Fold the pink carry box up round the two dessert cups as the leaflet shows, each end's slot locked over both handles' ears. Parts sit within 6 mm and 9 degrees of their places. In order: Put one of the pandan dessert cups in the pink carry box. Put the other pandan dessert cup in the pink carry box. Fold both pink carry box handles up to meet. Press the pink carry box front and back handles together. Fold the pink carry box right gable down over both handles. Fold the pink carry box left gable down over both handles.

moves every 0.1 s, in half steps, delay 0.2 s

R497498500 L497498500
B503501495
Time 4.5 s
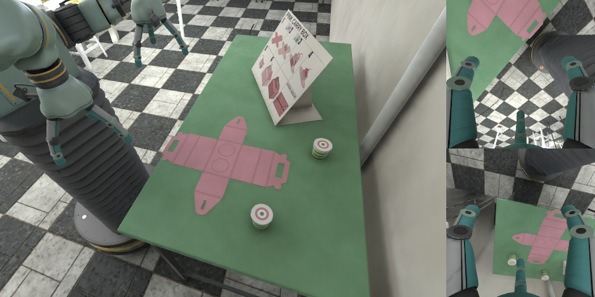C550 R418591339500600500558500581142t500418647i571541647m429541647e365544295 L444583420500600500442500419142t500582647i571459647m429459647e453552484

B509505483
B518509466
B527513450
B534516439
B537518433
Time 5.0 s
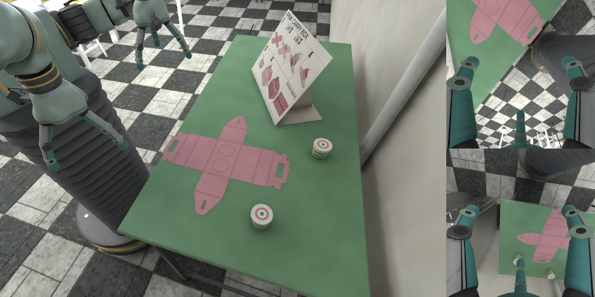C550 R418591333500600500564500577142t500418647i571541647m429541647e363544293 L449582412500600500436500423142t500582647i571459647m429459647e461552477

B538517432
B536516436
B531514444
B523511456
B514507472
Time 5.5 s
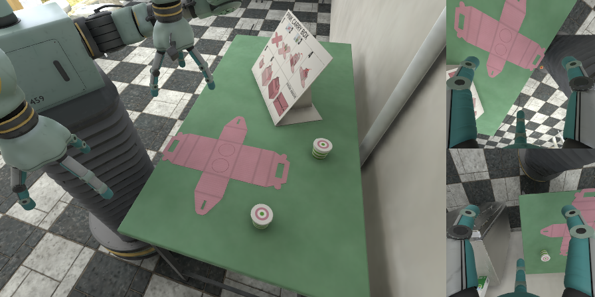C550 R419592308500600500580500559142t500418647i571541647m429541647e355544283 L468583378500600500420500440142t500582647i571459647m429459647e493552439

B506503489
hold
hold
hold
hold
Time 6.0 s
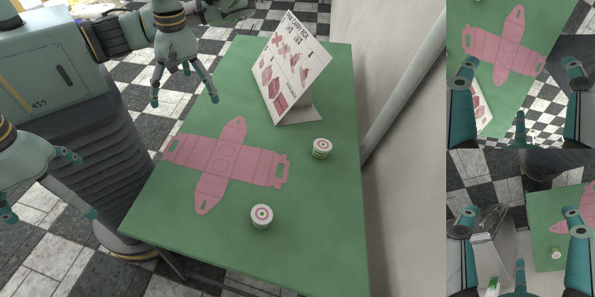C550 R416591302500600500584500554142t500418647i571541647m429541647e350544280 L470583368500600500416500446142t500582647i571459647m429459647e503552423

hold
hold
hold
hold
hold
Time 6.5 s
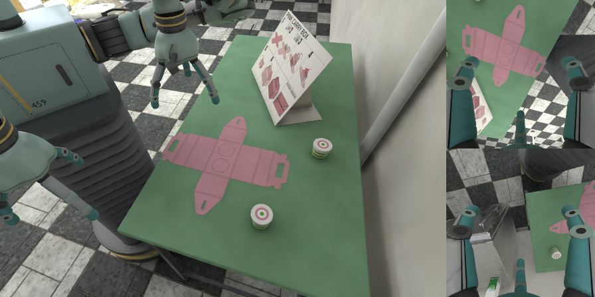C550 R417592301500600500584500554142t500418647i571541647m429541647e351544280 L471583368500600500416500446142t500582647i571459647m429459647e503552423

L496496501
hold
L497498500t500499500i499501500m501501500
L514506502499490498500t500491500i492505500m508505500
L539518505497476500500t500488500i490506500m510506500
L560530507496462498500t500489500i490505500m510505500
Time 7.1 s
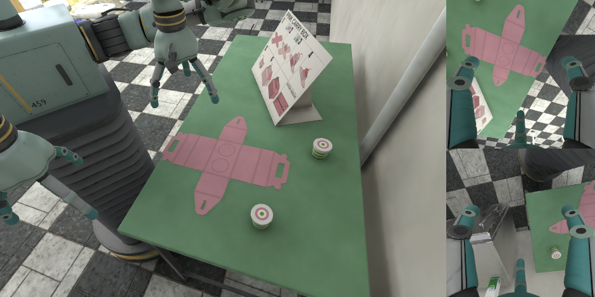C550 R417591302500600500584500554142t500418647i571541647m429541647e351544280 L470583368500600500416500446142t500581647i570460647m430460647e503552424

L573536507494456499500t500492500i491505500m509505500
L576536507494454499500t500494500i490505500m510505500
L576536507493454498500t500495500i491505500m509505500
L576536507495454496500t500494500i497502500m503502500
L575536506495454496500t500493500i497502500m503502500
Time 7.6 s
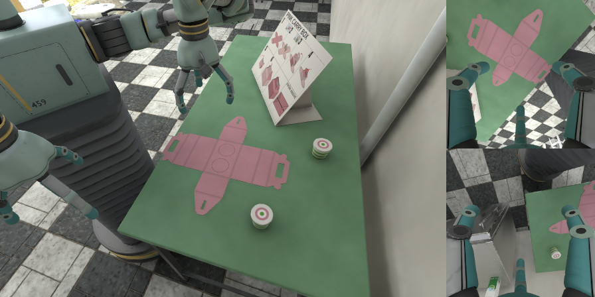C550 R417591302500600500584500554142t500418647i571541647m429541647e351544280 L484590369500600497434498425110t500565647i553469647m447469647e503558433

L575536506495454496500t500502500i496502500m504502500
L575536506495454496500t500499501i490506500m510506500
L576536507496454498500t500499500i500500499m500500499
L576536507496456498500t500494500i497502500m503502500
L576536507495456496500t500497499i504498500m496498500
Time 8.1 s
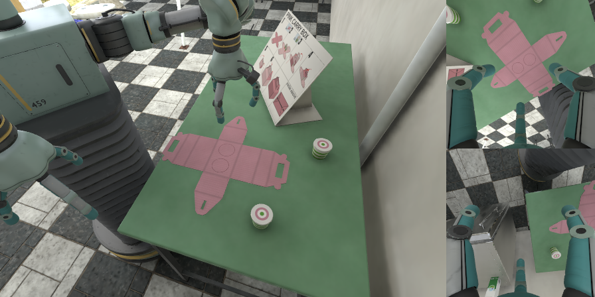C550 R417591302500600500584500554142t500418647i571541647m429541647e351544280 L501598369504600494464495407094t500561648i545474647m455474647e502564440

L576536507495454496500
L575536506493454498500
L575536506493454498500
L575536506493454498500
L576534507495454496500
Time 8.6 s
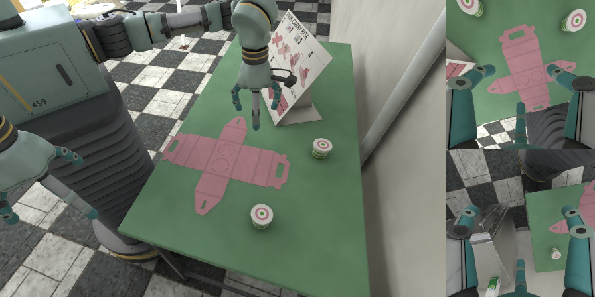C550 R417591302500600500584500554142t500418647i571541647m429541647e351544280 L517606370507599492493493401096t500557647i548472647m452472647e502567442

L576534507495454496500
L573536507495454496500
L573536507495454496500
L575536506495454496500
L575536506495454496500
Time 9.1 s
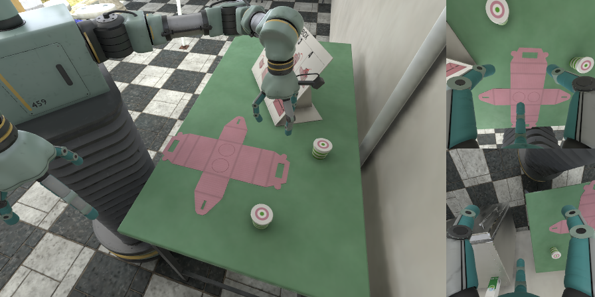C550 R417591302500600500584500554142t500418647i571541647m429541647e351544280 L535615372511599491530488405097t500557647i549472647m451472647e502571441

L575536506495454496500
L575536506493456498500
L575534506493456498500
L575534506493454498500
L575536506496454498500
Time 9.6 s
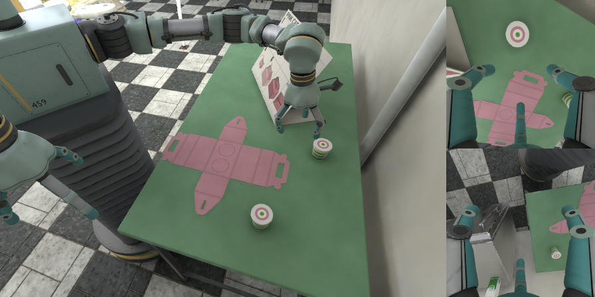C550 R417591302500600500584500554142t500418647i571541647m429541647e351544280 L553624372515598491560484422097t500557647i549472647m451472647e503575435

L575536506496454498500
L575534506495454496500
L559526505496464495500
L532514503498478497500
hold
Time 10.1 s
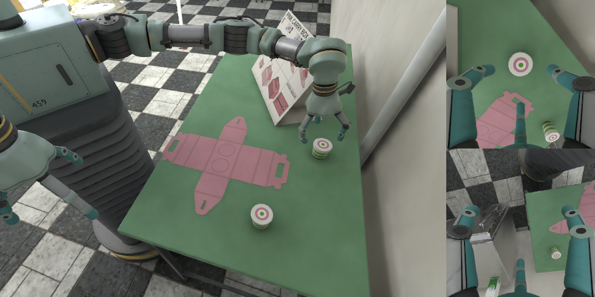C550 R417591302500600500584500554142t500418647i571541647m429541647e351544280 L570632373518598493582481447097t500557647i549472647m451472647e504578422

hold
hold
hold
hold
hold
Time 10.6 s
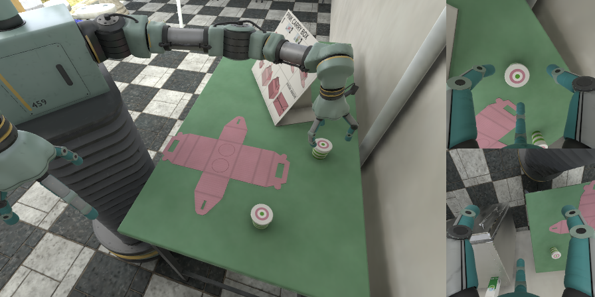C550 R417591302500600500584500554142t500418647i571541647m429541647e351544280 L573633373520598494586480452097t500557647i549472647m451472647e504578420

L494494502
L491492502
hold
hold
hold
L493520500t500497500i498501500m502501500
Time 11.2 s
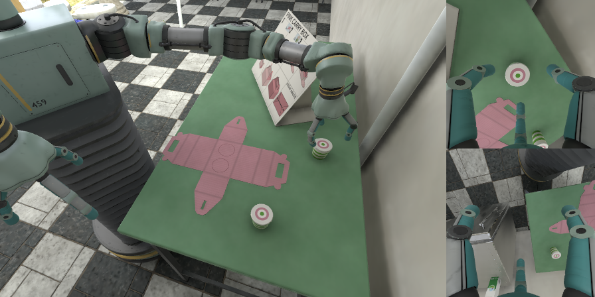C550 R417591302500600500584500554142t500418647i571541647m429541647e351544280 L572633374520598494586480452097t500557647i549472647m451472647e504578421

L490542500t500494500i496502500m504502500
L490558500t500495500
L492558499t500497500i496502500m504502500
L494558499t500496500i496503500m504503500
L496552501t500496500i496503500m504503500
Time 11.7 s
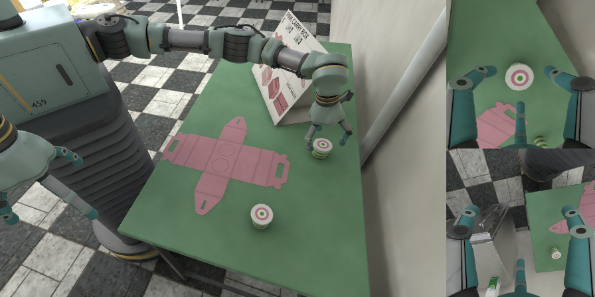C550 R417591302500600500584500554142t500418647i571541647m429541647e351544280 L571642373520598494585480452088t500552647i545474647m455474647e504582421

L496536501t500495500i496503500m504503500
Lt500495500i496502500m504502500
Lt500495500i495502500m505502500
Lt500495500i495502500m505502500
Lt500495500i496503500m504503500
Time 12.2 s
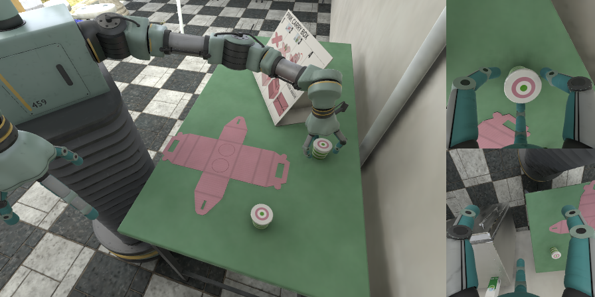C550 R417591302500600500584500554142t500418647i571541647m429541647e351544280 L571649373520598494586480452075t500545647i540477647m460477647e503586420

Lt500495500i496503500m504503500
Lt500495500i495503500m505503500
Lt500495500i495502500m505502500
Lt500495500i495503500m505503500
Lt500495500i495503500m505503500
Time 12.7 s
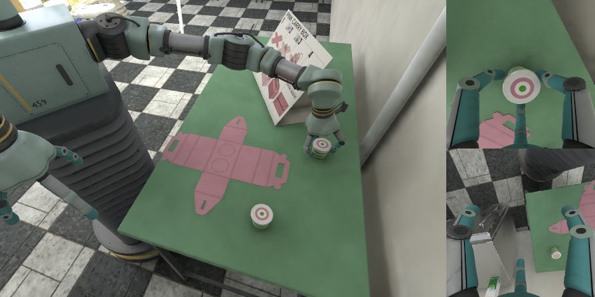C550 R417591302500600500584500554142t500418647i571541647m429541647e351544280 L571649373520598494585480452058t500537647i532481647m468481647e503586420

Lt500501500i500501500m505503500
L496490501m502501500
L496462501t500495498i494503498m504502498
L496430501t500490498i489506497m508505497
L485408494500504500500t500488497i486508495m512507495
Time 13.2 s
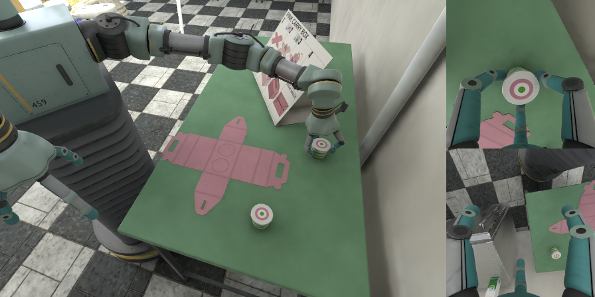C550 R417591302500600500584500554142t500418647i571541647m429541647e351544280 L571649373520598494586480452054t500536647i532482647m472484647e503586420

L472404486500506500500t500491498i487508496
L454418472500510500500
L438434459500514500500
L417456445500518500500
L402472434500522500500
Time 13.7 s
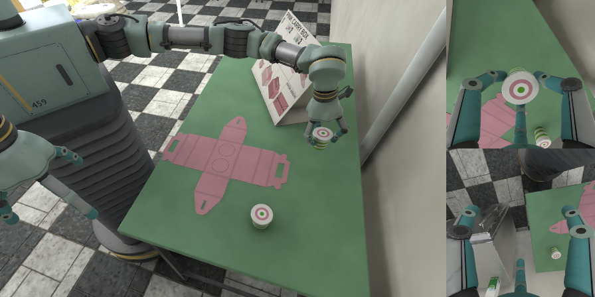C550 R417591302500600500584500554142t500418647i571541647m429541647e350544280 L565631369520598493583480448050t500533646i529483647m472484646e504578424

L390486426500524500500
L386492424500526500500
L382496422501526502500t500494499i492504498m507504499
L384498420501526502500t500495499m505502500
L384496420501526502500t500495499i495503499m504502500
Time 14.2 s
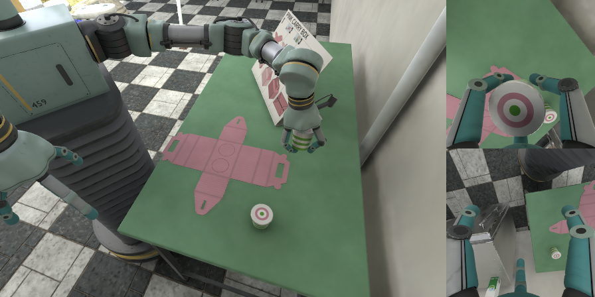C550 R417591302500600500584500554142t500418647i571541647m429541647e351544280 L543628354519598490572479434028t500525644i518489644m483491643e504578425

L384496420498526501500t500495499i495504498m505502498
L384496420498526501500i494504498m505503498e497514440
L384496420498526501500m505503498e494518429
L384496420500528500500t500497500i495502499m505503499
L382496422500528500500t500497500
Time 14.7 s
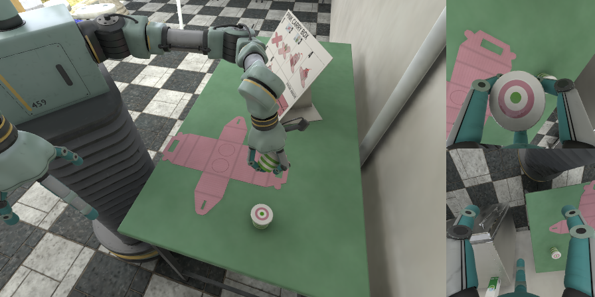C550 R417592302500600500584500554142t500418647i571541647m429541647e351544280 L521628338516598487560480423019t500519644i515492643m486492643e504579417

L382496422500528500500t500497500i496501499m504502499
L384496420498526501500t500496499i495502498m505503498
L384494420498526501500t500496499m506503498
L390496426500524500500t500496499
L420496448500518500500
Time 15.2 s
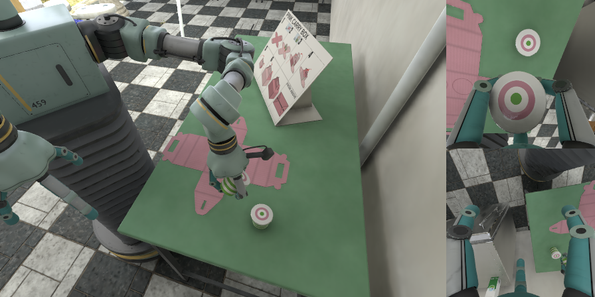C550 R417591302500600500584500554142t500418647i571541647m429541647e351544280 L496628321513598484543480412015t500517644i513492643m488493643e501581401

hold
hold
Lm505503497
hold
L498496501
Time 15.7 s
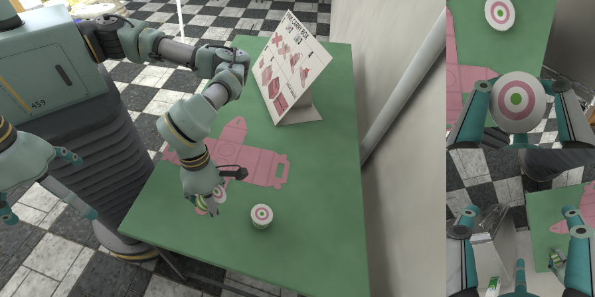C550 R417591302500600500584500554142t500418647i571541647m429541647e351544280 L484628312511598483534480408014t500517644i513492643m489493643e498581389

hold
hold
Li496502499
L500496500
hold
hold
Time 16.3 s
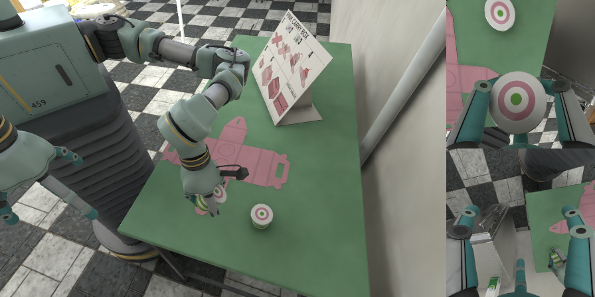C550 R417591302500600500584500554142t500418647i571541647m429541647e351544280 L484628312511598483534480408013t500517644i512492643m489494643e498581389

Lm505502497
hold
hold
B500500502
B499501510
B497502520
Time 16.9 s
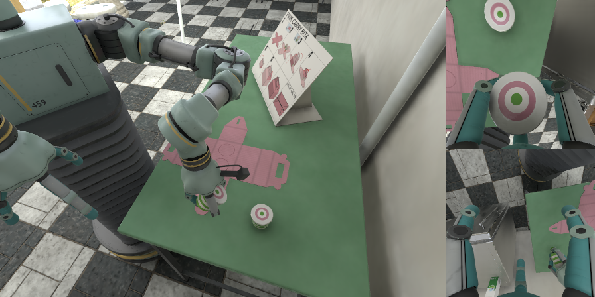C550 R417591302500600500584500554142t500418647i571541647m429541647e351544280 L484628312511598483534480408013t500517644i512492643m489493643e498581389

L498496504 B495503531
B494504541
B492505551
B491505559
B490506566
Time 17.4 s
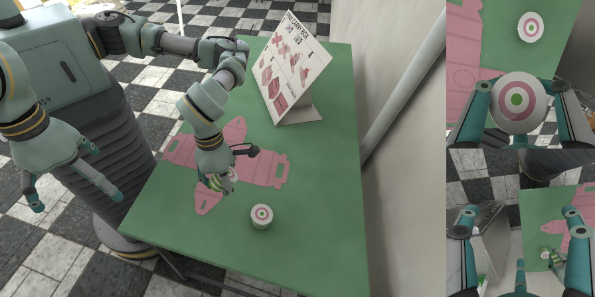C550 R427591310500600500578500562142t500418647i571541647m429541647e361544282 L492628328513598484544480412013t500517644i512492643m489493643e498581403

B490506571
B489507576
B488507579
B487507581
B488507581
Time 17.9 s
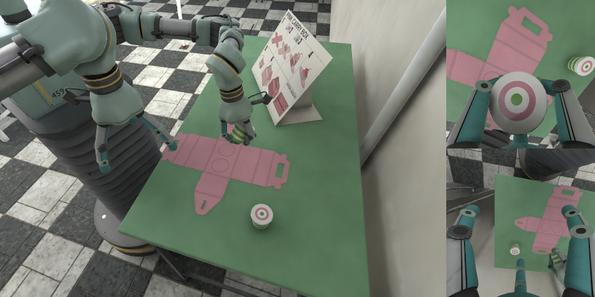C550 R449592340500600500557500582142t500418647i571541647m429541647e396544295 L507628376517598488567480429013t500517644i512492643m489493643e490581452

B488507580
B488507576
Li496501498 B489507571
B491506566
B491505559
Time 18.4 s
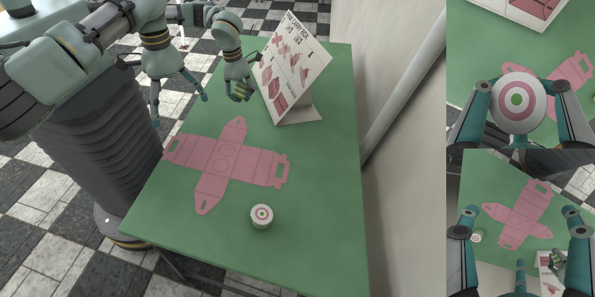C550 R462591375500600500531500595142t500418647i571541647m429541647e424544316 L507628426520598493585480451013t500516644i512492643m489493643e469581494

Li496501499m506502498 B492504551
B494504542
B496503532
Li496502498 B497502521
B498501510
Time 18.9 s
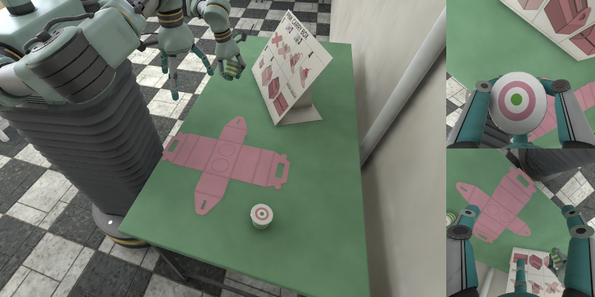C550 R465591397500600500514500599142t500418647i571541647m429541647e438544333 L500628455521598497592480467013t500516644i512492644m489493643e451581516

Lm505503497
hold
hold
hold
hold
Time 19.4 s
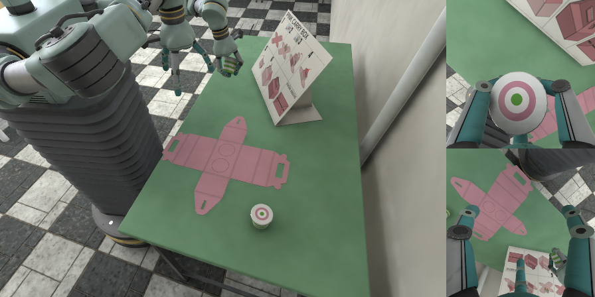C550 R465592399500600500512500599142t500418647i571541647m429541647e439544335 L499628458520598497593480468013t500516644i512492643m489493643e449581518

L491500492495512494500
L487504483492526486500
L483508475488536481500
L482506473487538480500
L482508473485538481500
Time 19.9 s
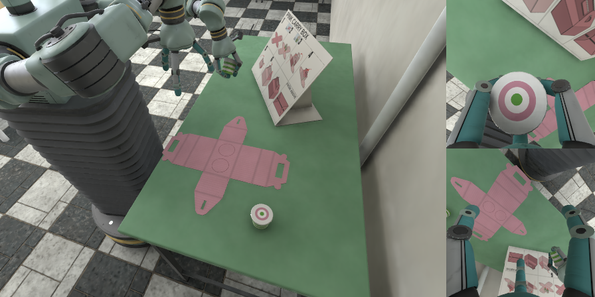C550 R465592400500600500512500599142t500418647i571541647m429541647e439544335 L498629456524597493589475461013t500516644i512492643m489493643e448583519

L482508473485538481500
L483510475485538481500m506503497
L483508475487538480500
L483508475485538481500
L483508475485538481500
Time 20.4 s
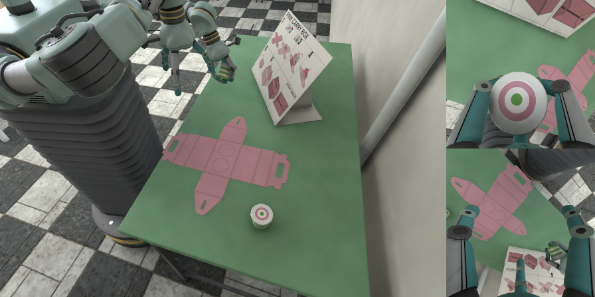C550 R465591400500600500512500599142t500418647i571541647m429541647e439544335 L495631451533591475570458442013t500516644i512492643m489493643e442590525

L483510475484538479500
L483510475486538478500
L483510475486538478500
L483508475487538480500
L483508475485538481500
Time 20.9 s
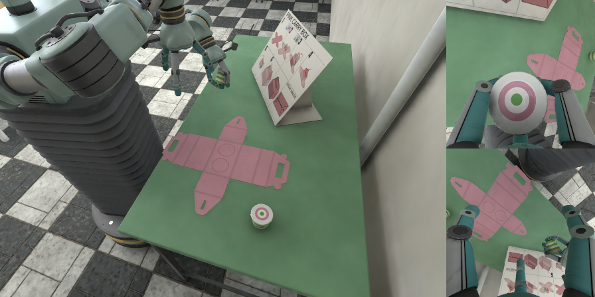C550 R465591400500600500512500599142t500418647i571541647m429541647e439544335 L492634444536581453541441430013t500516644i512492643m489493643e435598531

L485508474485538481500
L485510474485538481500
L486510475487538480500t500498500i497502499
L485510474487538480500
L485510474487538480500
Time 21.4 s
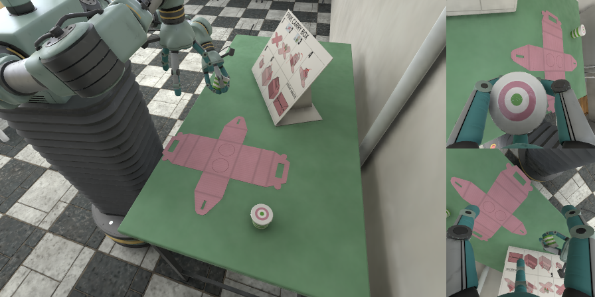C550 R465591400500600500512500599142t500418647i571541647m429541647e439544335 L489636439532571437515431429013t500516644i512492643m489493643e431602533

L485510474485538481500
L486510475485538481500
L486510475485538481500
L488510474487538480500t500497499
L486514475488534481500
